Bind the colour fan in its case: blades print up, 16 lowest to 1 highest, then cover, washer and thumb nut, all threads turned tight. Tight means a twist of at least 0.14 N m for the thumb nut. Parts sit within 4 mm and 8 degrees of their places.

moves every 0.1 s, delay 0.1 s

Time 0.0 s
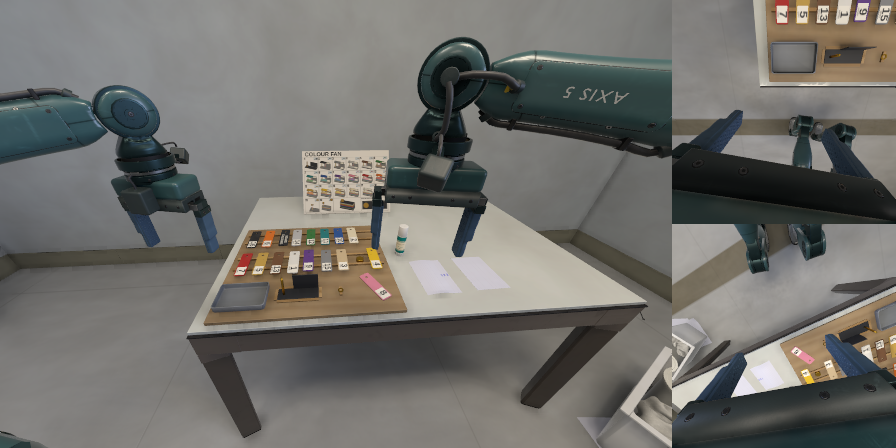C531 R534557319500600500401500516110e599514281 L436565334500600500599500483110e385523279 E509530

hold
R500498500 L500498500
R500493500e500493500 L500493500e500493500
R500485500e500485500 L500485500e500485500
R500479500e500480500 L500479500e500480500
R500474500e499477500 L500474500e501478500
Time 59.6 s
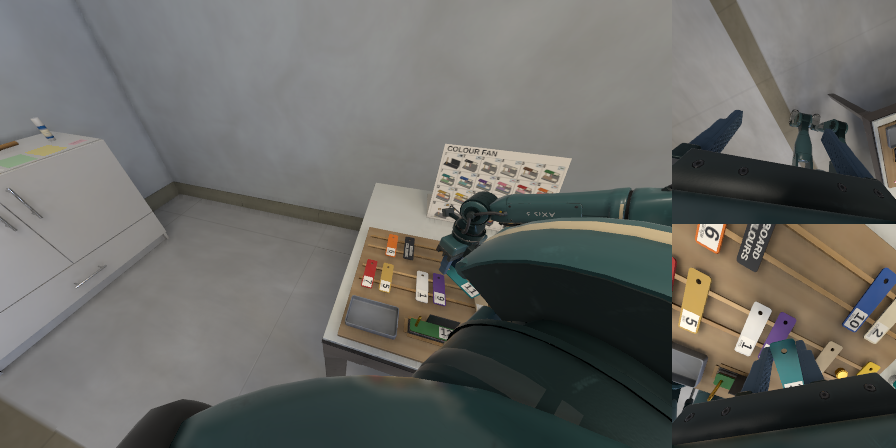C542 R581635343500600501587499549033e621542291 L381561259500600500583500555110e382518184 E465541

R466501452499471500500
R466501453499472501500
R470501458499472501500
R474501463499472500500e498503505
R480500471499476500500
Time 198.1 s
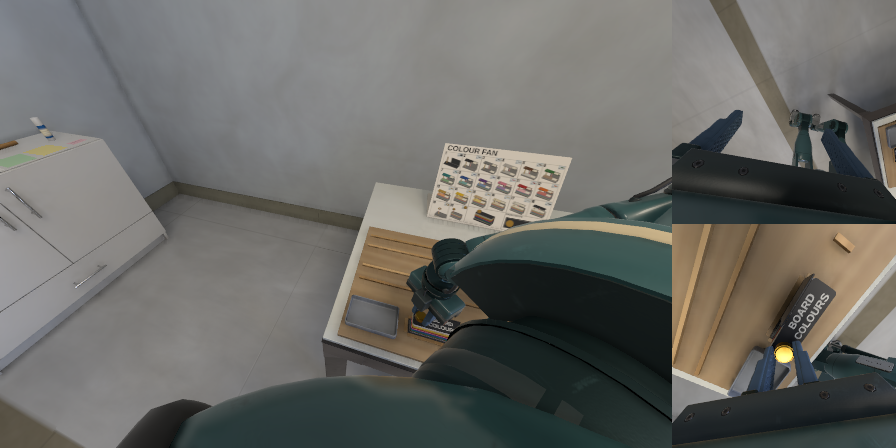C542 R556639315500600501527501404024e618544298 L381560259500600500583500555110e382518185 E465541

R500500500500521500500
hold
hold
R500500500500500500510
R500500500500500500507
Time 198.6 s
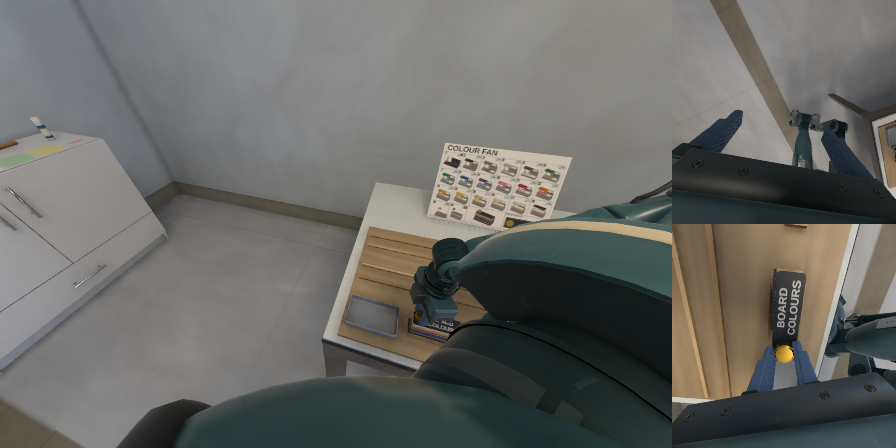C542 R556639315500600500502500400024e618544298 L381560259500600500583500555110e382518185 E465541

hold
hold
R500500500500499500500
R500500500500489500500
R500500500500476500500
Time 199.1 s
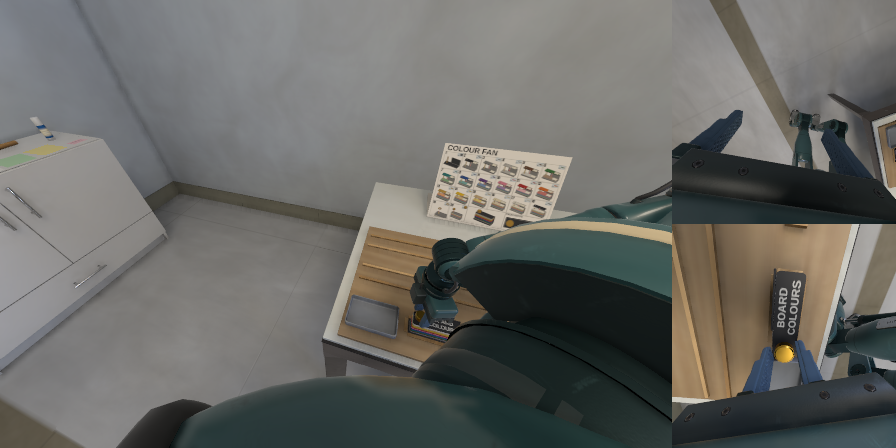C542 R556639315500600500504500400031e618543298 L381560259500600500583500555110e382518185 E465541

R500501500500461500500
R500500500500449500500
R500500500500443500500
R499500500500442500500
R500500501501441500500e500501500
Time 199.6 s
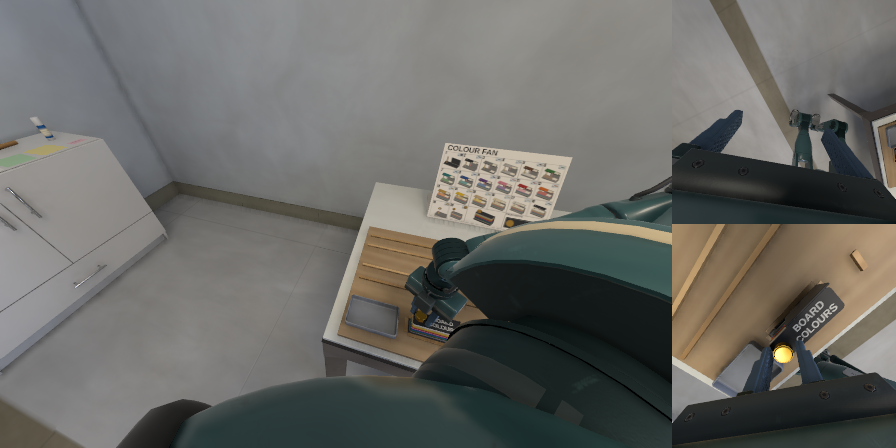C542 R556639315499600500578500438031e618542299 L381560259500600500583500555110e382518185 E465541

R500500500501441500500
R500500500500442500500
R500500500500442500500
R500500501500442500500
R500500500500442499500
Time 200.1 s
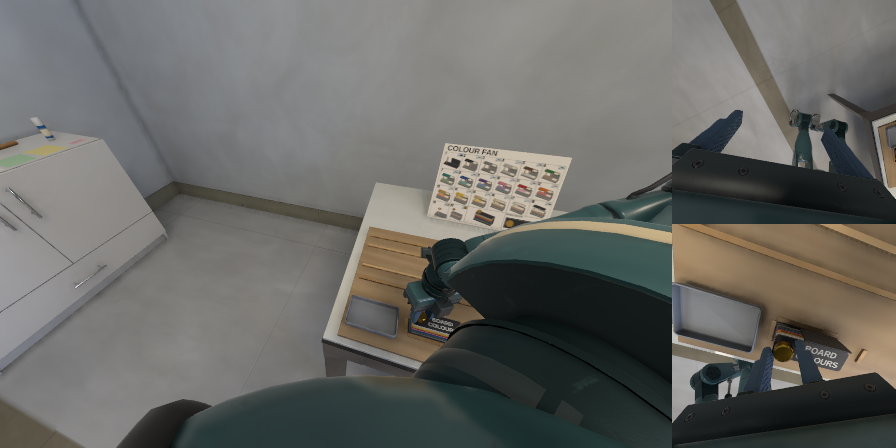C542 R556639315499600500591501541031e617542300 L381560259500600500583500555110e382518184 E465541

R500500500500442499500e501501501
R500500500500441500500
R500500501500441500500
R501500500500442500500
R500500500500441500500
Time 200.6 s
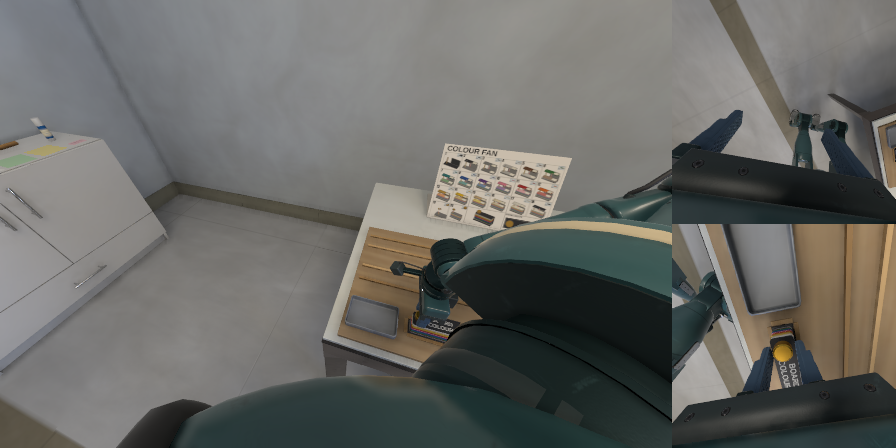C542 R556640315500600500505500600031e617542300 L381560259500600500583500555110e382518184 E465541

R500500500500441500500
R500500500500442500500
R500500500500442500500e501500499
R500500500500442500500
R500499500500441500500
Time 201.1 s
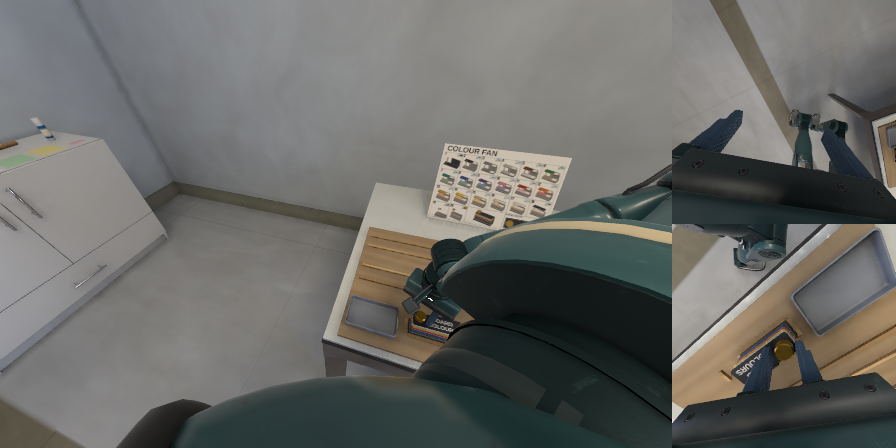C542 R556640315499600500413499549031e617541301 L381560259500600500583500555110e382518184 E465541

R500500500500442500500
R500500500500442500500
R500500500500442499500
R500500500501442499500e500502500
R500500500500451500500
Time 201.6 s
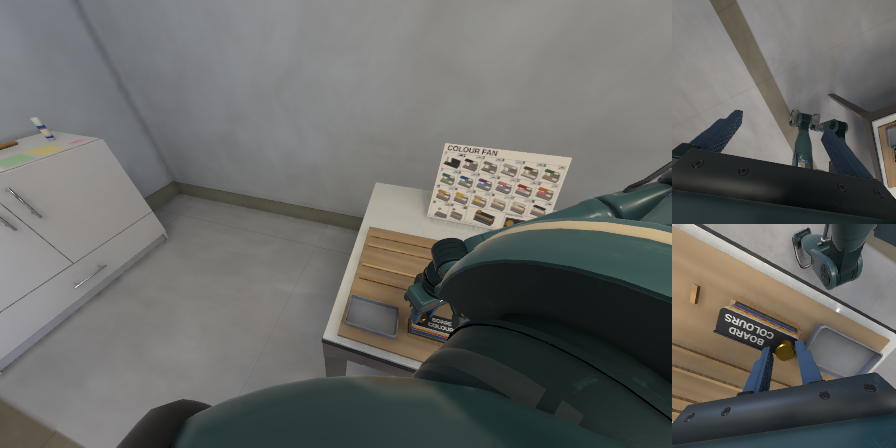C542 R556639315500600500417500445031e616540301 L381560259500600500583500555110e382518184 E465541

R500500500500462500488
R501500500500477500500
R500500500
R500500500500499500500
R500500500500501500500
